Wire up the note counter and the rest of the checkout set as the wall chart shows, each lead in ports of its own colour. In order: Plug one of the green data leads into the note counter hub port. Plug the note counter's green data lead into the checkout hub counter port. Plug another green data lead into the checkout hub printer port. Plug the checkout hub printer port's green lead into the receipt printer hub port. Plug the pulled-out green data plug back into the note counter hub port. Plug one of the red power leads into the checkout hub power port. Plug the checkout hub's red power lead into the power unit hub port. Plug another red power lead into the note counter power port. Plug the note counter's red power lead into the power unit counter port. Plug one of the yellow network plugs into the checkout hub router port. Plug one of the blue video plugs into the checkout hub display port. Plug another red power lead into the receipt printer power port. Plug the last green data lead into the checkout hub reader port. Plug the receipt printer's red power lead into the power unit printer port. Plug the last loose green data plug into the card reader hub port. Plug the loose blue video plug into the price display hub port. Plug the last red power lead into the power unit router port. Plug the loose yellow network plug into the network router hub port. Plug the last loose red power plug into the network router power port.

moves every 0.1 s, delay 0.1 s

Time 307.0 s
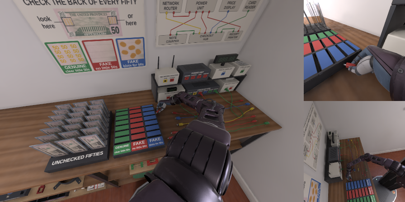C545 R512647371451576458435500576000t514530604i513549605m506537554r492534549l482534544e566586315 E448545

R517480479499515502500t500512496e537492466
R522485476499518503500t501514495i502487495r500501499e536498456
R526487474499519503500t502516494i503485494e533502449
R529488474498520503500t502518493i503483493e527505446
R531488477498520503500t502520492i502481492e521506447
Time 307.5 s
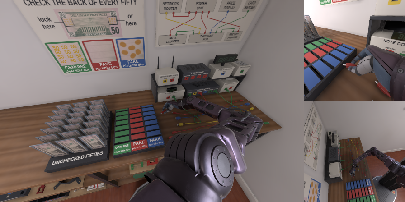C545 R523639360437573474462499592001t513531604i514550605m506538553r492536547l482535543e584583293 E448545

R532487482499519503500t502522490i503479490e516505450
R532485489499519503500e510504457
R533482497499519503500t506521491i496479490e506504464
R532481503498519503500t510520492i500479490e503504472
R530481507498519502500t511519493i501482492e501504478
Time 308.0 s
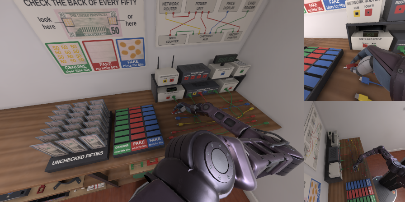C545 R541630356428569497496501600000t509532604i515549605m506538553r492536547l482535543e590584272 E448545

R529480509499519502500t511521491i502479491e500503482
R529479508499520503500t507516494i501486495e499504483
R530479507499520503500t503514495i502488496e498506484
R530479506499519502500t498510496i501490496e497508486
R530479505499519501500i502489496e496510488
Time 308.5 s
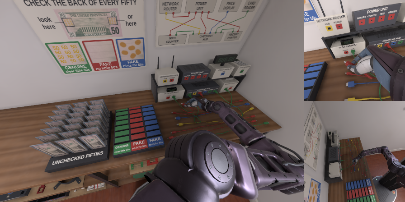C545 R557619361428566521531503595000t518531604i513550606m506538553r492536547l482535543e589587263 E448545

R529479504498519499500t497512496i502487495e494512491
R530479506498520498500t498510496i502489496e492515497
R529480509498520497500t498513495i502487495e491517505
R528481514498520497500t499515494i503485494e490519514
R527483519498519497500t498517493i503483493e490516523
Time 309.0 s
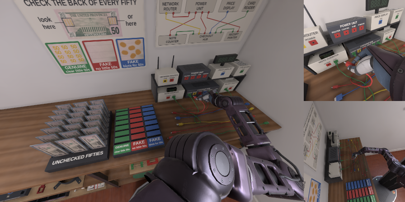C545 R574609366441569542562505578000t517531604i513550605m506538553r492536547l482535543e585594263 E448545

R524487524498519497500t499519492i504481491e494508528
R522490528498519497500t499521491i504479490
R518492531498519497500
R515493534498519497500
R512495536498520496500t499521491
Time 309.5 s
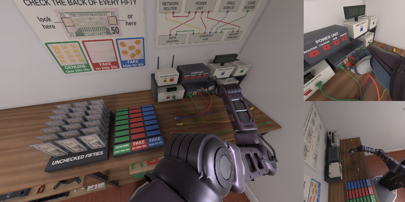C545 R587604381461573556585504552000t516531604i513549605m506538553r492536547l482535543e583595279 E448545

R509496537498519496500e494486542
R504497538498519497500e493481544
R499497539498519497500
R496498534498514497500
R494498527499507498500
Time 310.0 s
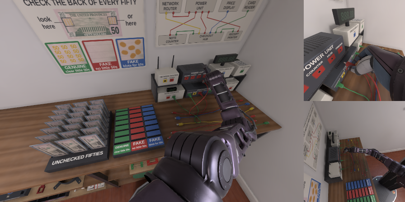C545 R591603400484576562597502522000t516531604i513549605m506538553r492536547l482535543e578587300 E448545

R495498517
R496498507500501499500
Rt497515494i503485494
Rt496509497i502490497l500501500
R499500499
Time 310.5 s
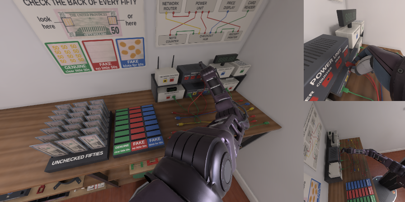C545 R590602404487577563598501520000t514531604i514550605m506538553r492536547l482535543e576585305 E448545

hold
Rt500510497
R498500500
hold
R498500500
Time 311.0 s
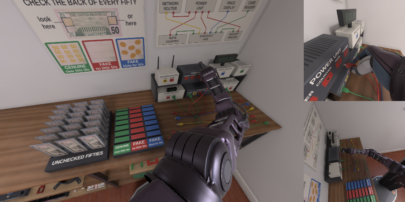C545 R590603404487577563598500520001t512530604i514550605m506538553r492536547l481536543e576585305 E448545

Rt502510497
hold
hold
R498498499501502500500
R497497499502505501500
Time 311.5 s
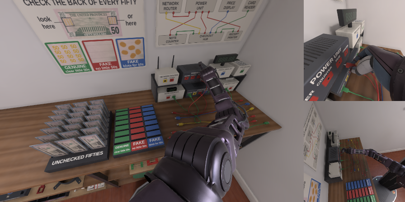C545 R590603404488577563598500519001t513530605i514550605m506538553r492536547l481536543e576585305 E448545

R496497500502507501500
R496497500502507501500
Rt502511497
hold
hold
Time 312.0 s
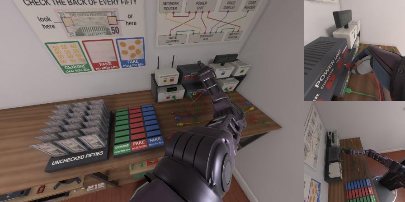C545 R589602405492575566599502510001t513530605i514550605m506538553r492536547l481536543e575586307 E448545

hold
hold
R498498500
hold
hold
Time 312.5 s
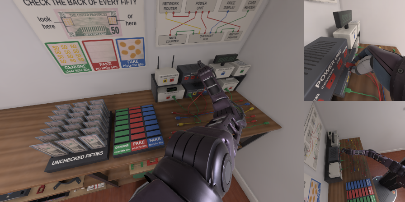C545 R589602405492575566599502511001t513530605i514550605m506538553r492536547l481536543e575586307 E448545

hold
R498501501
R497502502
R497501504
R498500504
R498500504t502510496i501490496
